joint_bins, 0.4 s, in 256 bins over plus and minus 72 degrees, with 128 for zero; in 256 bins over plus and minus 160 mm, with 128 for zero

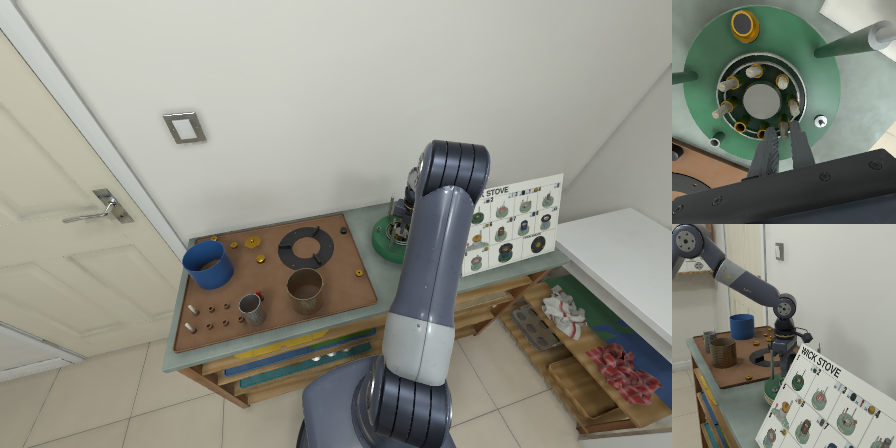R joints 31 51 70 0 60 15, 520 -273 108, -1 0 -100, -71 -70 1, 17. Torso joints 519. Base. Head -16 45. Camera 19 130 747, 68 -19 -71, -27 -96 0

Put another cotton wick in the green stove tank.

128 126 127 128 131 128 48 128 128 128 128 128 128
